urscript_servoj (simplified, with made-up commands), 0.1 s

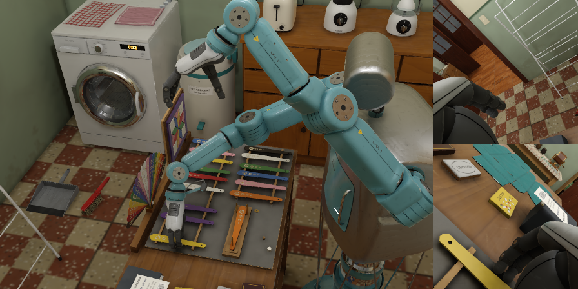R joints 76 5 -82 28 112 -52 -65, 621 -50 29, 0 4 -100, 32 95 4, 28, tips 15 25 125, 24 68 125, 7 68 126. L joints 142 -14 -46 11 50 -105 22, 534 51 636, 0 0 -100, -100 0 0, 96, tips 15 12 123, 21 -106 124, 4 -106 125. Torso joints 312. Base. Camera 574 944 1225, -7 -77 -63, -99 12 -4
right: servoj([1.3192, 0.0931, -1.4384, 0.4841, 1.9586, -0.9105, -1.1396])
right: rq_move(181)
right: set_thumb([0.015, 0.025, 0.125])
right: set_index([0.024, 0.068, 0.125])
right: set_middle([0.007, 0.068, 0.126])
left: servoj([2.4778, -0.2364, -0.8042, 0.1978, 0.8654, -1.8326, 0.3888])
left: rq_move(0)
left: set_thumb([0.015, 0.012, 0.123])
left: set_index([0.021, -0.106, 0.124])
left: set_middle([0.004, -0.106, 0.125])
set_torso([0.312])
set_base([0.000, 0.000, 0.0000])

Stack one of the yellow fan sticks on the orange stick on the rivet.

right: servoj([1.3128, 0.0879, -1.4363, 0.4748, 1.9566, -0.9022, -1.1391])
right: rq_move(200)
right: set_thumb([0.015, 0.029, 0.125])
right: set_index([0.024, 0.064, 0.125])
right: set_middle([0.007, 0.063, 0.126])
